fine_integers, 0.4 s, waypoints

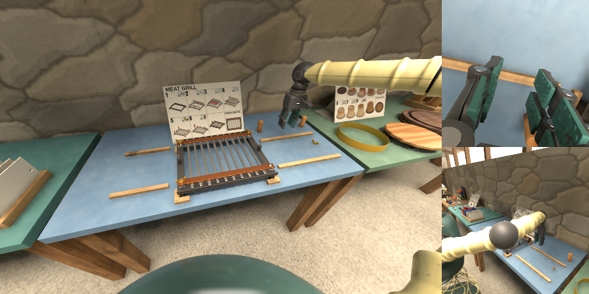R 775 -333 131, 0 1 -100, -17 99 1, 40. Base. Head 0 41. Camera 135 -1 522, 76 0 -65, 0 -100 0
77513,-33276,13148,-2690,31274,94,3973,0,0,0,-10,7076

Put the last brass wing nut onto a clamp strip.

77091,-48145,13066,-6976,30604,34,3973,1,0,1,-39,7076
